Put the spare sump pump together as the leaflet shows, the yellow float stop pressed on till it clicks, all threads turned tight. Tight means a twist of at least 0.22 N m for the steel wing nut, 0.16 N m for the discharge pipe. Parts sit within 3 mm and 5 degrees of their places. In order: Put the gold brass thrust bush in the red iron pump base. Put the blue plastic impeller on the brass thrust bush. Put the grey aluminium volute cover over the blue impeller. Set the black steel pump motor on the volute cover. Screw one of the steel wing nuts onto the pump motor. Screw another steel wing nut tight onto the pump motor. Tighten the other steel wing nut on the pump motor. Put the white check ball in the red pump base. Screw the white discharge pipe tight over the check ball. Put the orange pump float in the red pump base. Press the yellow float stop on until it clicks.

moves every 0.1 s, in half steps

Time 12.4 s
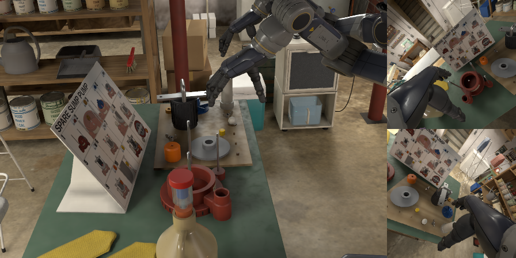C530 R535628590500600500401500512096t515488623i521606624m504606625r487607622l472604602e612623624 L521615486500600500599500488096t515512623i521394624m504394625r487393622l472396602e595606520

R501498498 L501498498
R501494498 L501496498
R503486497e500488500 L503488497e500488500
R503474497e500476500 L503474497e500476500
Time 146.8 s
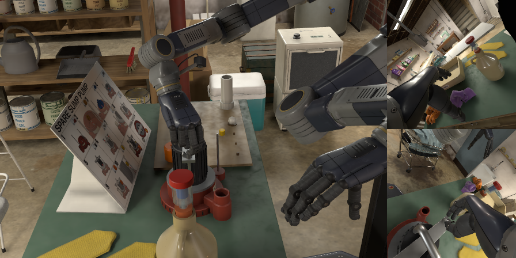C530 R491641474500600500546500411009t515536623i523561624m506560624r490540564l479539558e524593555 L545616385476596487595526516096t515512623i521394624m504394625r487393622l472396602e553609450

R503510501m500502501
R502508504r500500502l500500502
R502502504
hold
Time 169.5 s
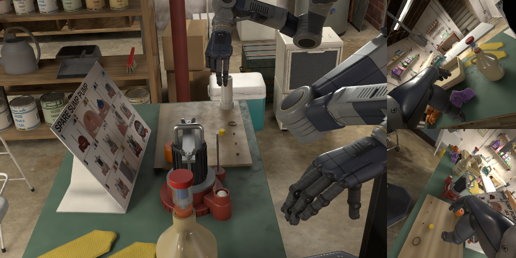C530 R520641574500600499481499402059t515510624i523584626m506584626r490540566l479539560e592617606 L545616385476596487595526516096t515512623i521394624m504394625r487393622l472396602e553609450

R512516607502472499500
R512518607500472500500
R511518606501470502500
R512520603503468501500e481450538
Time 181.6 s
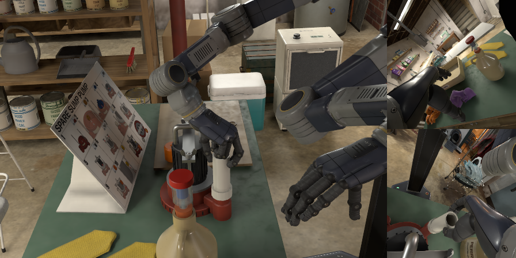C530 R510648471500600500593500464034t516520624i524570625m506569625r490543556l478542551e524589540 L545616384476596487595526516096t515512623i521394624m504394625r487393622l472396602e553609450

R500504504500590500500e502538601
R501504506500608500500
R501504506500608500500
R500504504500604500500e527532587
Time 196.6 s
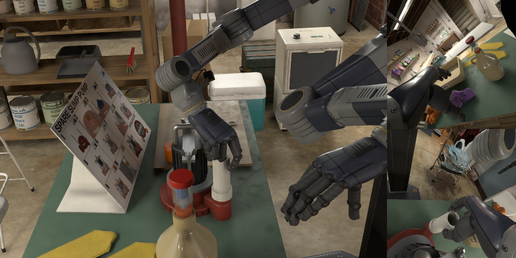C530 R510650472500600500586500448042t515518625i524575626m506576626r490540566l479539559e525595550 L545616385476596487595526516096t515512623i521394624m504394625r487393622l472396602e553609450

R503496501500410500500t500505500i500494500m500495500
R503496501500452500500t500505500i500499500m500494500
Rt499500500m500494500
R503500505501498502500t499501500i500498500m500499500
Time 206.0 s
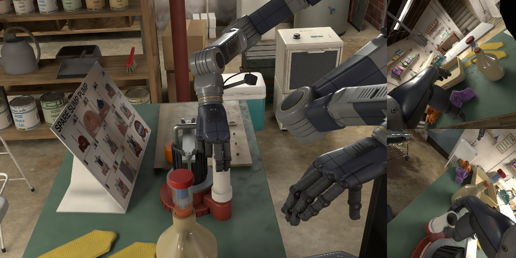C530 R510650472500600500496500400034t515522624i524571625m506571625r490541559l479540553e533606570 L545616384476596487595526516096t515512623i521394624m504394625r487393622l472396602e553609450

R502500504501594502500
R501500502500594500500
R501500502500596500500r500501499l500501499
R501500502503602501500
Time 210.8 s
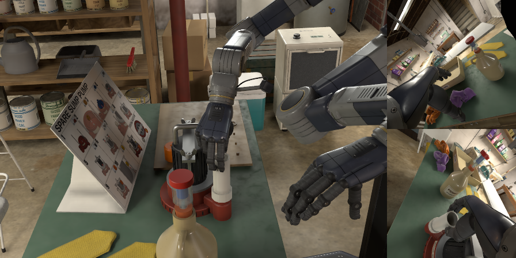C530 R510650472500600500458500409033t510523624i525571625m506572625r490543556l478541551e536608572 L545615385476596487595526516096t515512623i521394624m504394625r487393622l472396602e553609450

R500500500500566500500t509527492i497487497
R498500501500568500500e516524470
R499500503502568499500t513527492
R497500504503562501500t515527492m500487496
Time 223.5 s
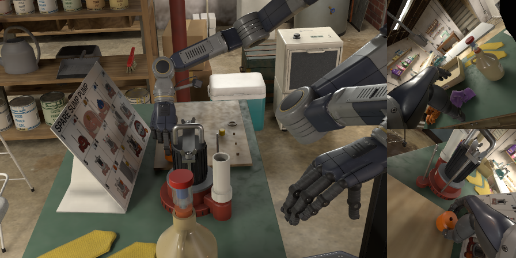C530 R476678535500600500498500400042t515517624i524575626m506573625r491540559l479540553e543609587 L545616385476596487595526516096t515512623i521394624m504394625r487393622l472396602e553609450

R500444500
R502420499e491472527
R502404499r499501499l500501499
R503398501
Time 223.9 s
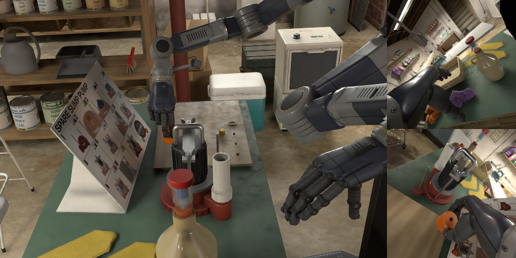C530 R476661535500600500498500400042t514517624i524574626m506573625r490541557l479541551e542604593 L545615385476596487595526516096t515512623i521394624m504394625r487393622l472396602e553609450

R502398499
R502398499t502515498r500502499e482460518
R500396500e480454519
R502396499e480454514
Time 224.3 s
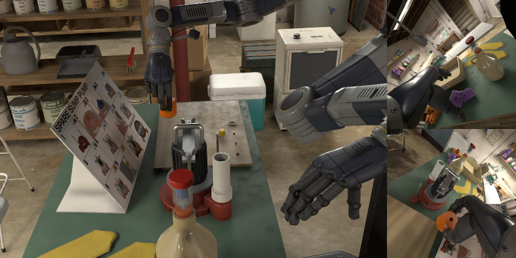C530 R476638535500600500498500400042t514517624i524574626m506573625r490543556l478542551e540596598 L545616385476596487595526516096t515512623i521394624m504394625r487393622l472396602e553609450

R517404489499498498500
R537418475500494500500
R560446462500488500500
R577476452500486500500
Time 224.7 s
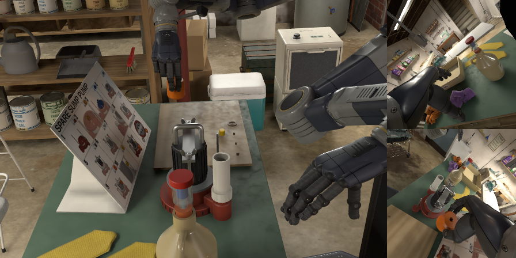C530 R485624529500600500504500400042t514517624i524574626m506573625r490543556l478542550e539591600 L545616385476596487595526516096t515512623i521394624m504394625r487393622l472396602e553609450

R585498446500484500500e510514502
R587506445500484500500e506512499
R585514446499486498500e506518495
R581528447499486498500
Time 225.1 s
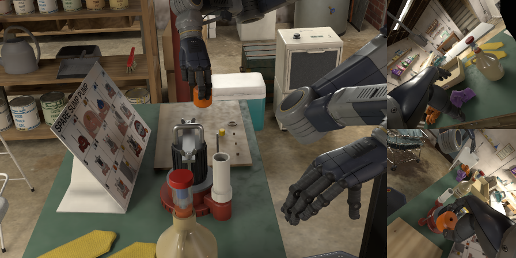C530 R503626517500600500515500401042t514517624i524574626m506573625r490543556l478542550e542594600 L545616385476596487595526516096t515512623i521394624m504394625r487393622l472396602e553609450

R563548461500488500500
R536568478
R514570493
R504556500499500498500e515522495
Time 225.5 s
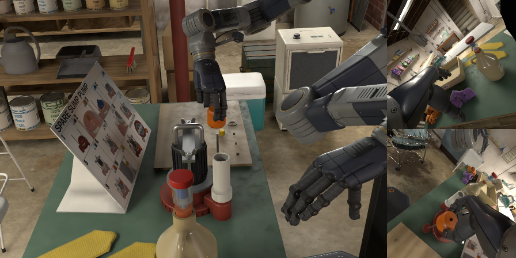C530 R510640512500600500519500402042t514517624i524574626m506573625r490543556l478542550e546602598 L545616385476596487595526516096t515512623i521394624m504394625r487393622l472396602e553609450

R503534501e506508499
Re502502499
hold
hold
hold
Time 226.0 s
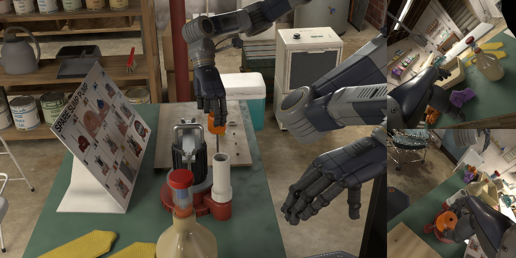C530 R510643513501600500519500402042t514517624i524574626m506573625r490543556l478542550e547603598 L545616385476596487595526516096t515512623i521394624m504394625r487393622l472396602e553609450

R503502501
R502506499501500497500
R502510499
R502510499501500497500
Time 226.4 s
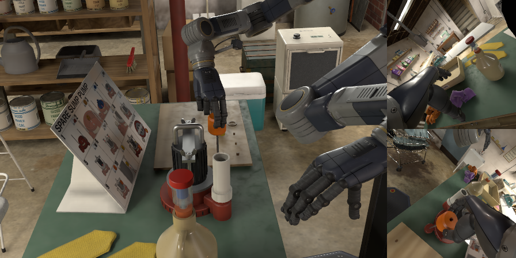C530 R510644512502600501519500402042t514517624i524574626m506573625r490543556l478542550e547604597 L545616385476596487595526516096t515512623i521394624m504394625r487393622l472396602e553609450

R502510499
R502510499m501494499
R503510501
R503510501
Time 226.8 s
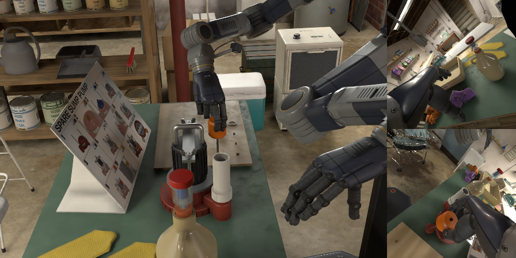C530 R510647512503600501519500402042t514517624i524574626m507574625r490543556l478542550e547605597 L545616385476596487595526516096t515512623i521394624m504394625r487393622l472396602e553609450

R503510501
R503510501
R503510501
R502508499
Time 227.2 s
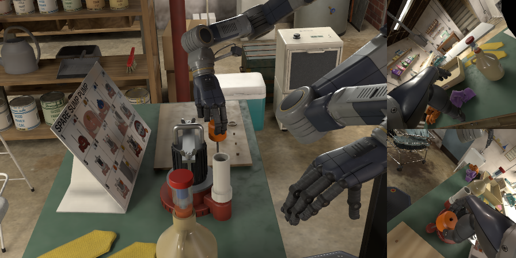C530 R510649512503600501519500402042t514517624i524574626m507574625r490543556l478542550e548606597 L545616385476596487595526516096t515512623i521394624m504394625r487393622l472396602e553609450

hold
hold
R503500501
R503516501
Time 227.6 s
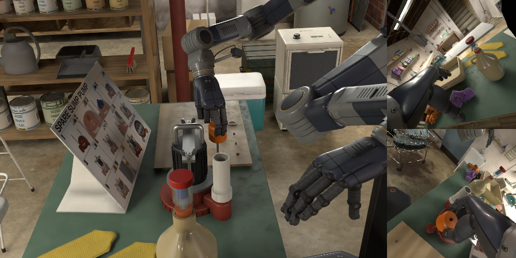C530 R510650512503600501519500402042t514517624i524574626m507574625r490543556l478542550e548606596 L545616385476596487595526516096t515512623i521394624m504394625r487393622l472396602e553609450

R503536501
R503546501
R503550501
R502550499e505512491
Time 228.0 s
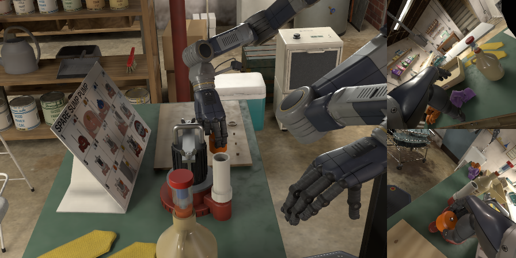C530 R510661512503600501519500402042t514517624i524574626m507574625r490543556l478542550e551610595 L545616385476596487595526516096t515512623i521394624m504394625r487393622l472396602e553609450

R503550501
R503550501
R503550501
R502546499
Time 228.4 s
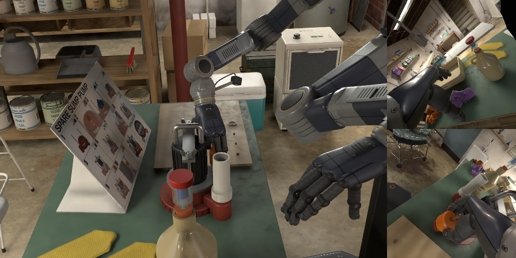C530 R510672512503600501519500402042t514517624i524574626m507574625r490543556l478542550e553613593 L545616385476596487595526516096t515512623i521394624m504394625r487393622l472396602e553609450

R502538499
R503520501
Rt503515498i498491498
hold
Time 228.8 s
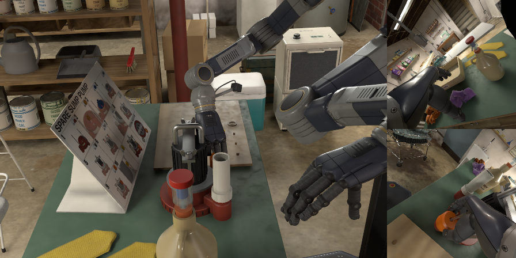C530 R510676512503600501519500402042t515516624i523574626m507573625r490543556l478542550e554615591 L545616385476596487595526516096t515512623i521394624m504394625r487393622l472396602e553609450

hold
R503500501t501508499i500496499m500497499
Rt499500500i501500500m500501500
Rt499499500i500502500m500502500
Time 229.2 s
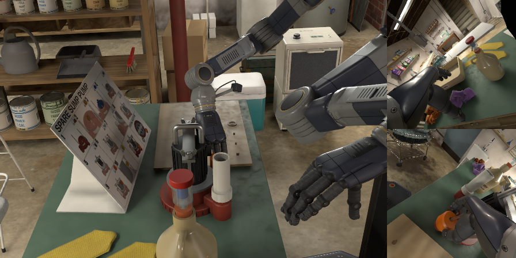C530 R510676512502600501519500402044t515515624i524575625m507574625r490543556l478542550e554615591 L545616385476596487595526516096t515512623i521394624m504394625r487393622l472396602e553609450

R502500499t499498500i500503500m500503500
Rt500497500i500504500m500504500
Rt500495500i500506500m500507500r500499502l500499501
Rt500496500r500497503l500499503
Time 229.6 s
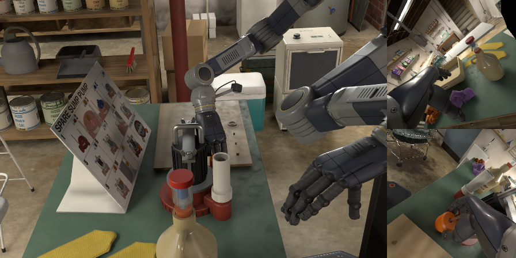C530 R510676512503600501519500402054t515511625i524581625m507580626r490542557l478541551e554615591 L545616385476596487595526516096t515512623i521394624m504394625r487393622l472396602e553609450

Rt500499500r500498506l501498506
Rt500501500r500499504l500500504
Rm499500500l500499502
Rr500501504l500500502
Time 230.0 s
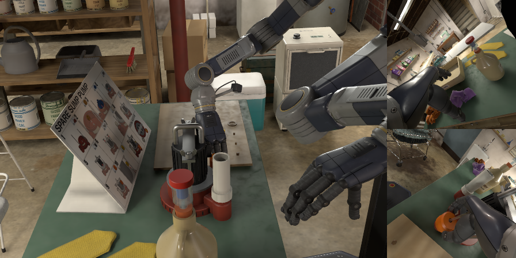C530 R510676512502600501519500402056t515511624i524582625m506582625r490541561l478540556e554615591 L545616385476596487595526516096t515512623i521394624m504394625r487393622l472396602e553609450

Ri500499500
hold
Rr500500502l500500502
Rr500499501
R501488502
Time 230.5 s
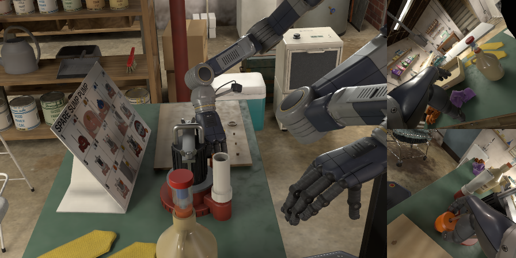C530 R510676512502600501519500402055t515511624i523582625m506582625r490541566l478540559e554615591 L545616385476596487595526516096t515512623i521394624m504394625r487393622l472396602e553609450

R501468502
R503444501e487480515
R503422501498500501500l501499501e483472519
R504406503499500503500e482468522
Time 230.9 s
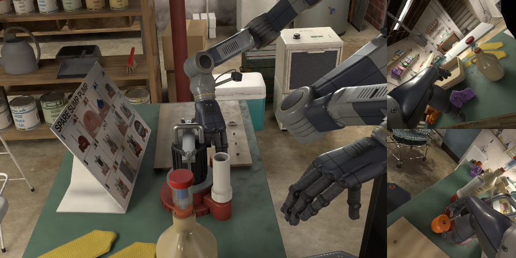C530 R510665512502600500519500402055t515511624i523582625m506582625r490540566l478539559e552611594 L545616385476596487595526516096t515512623i521394624m504394625r487393622l472396602e553609450

R503398507e481466520
R503412525t500505500i500495500m500495500e493470526
R508436554498500501500e516480537
R511474577t500505500i500495500m500495500e541494543
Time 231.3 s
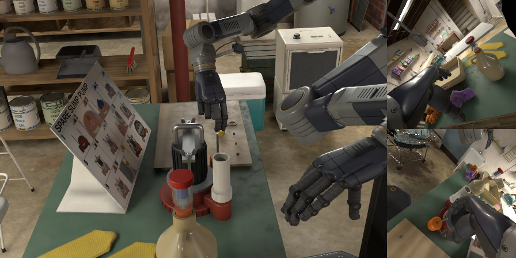C530 R511647518500600500519500402048t515515625i523578625m506579626r490540566l479539560e552605601 L545616385476596487595526516096t515512623i521394624m504394625r487393622l472396602e553609450

R512516590t500504500i500495500m500495500e556506537
R513542591t500504500i500495500m500495500e561512530
R512550590t500504500i500497500e561512524
R511550588i500498500
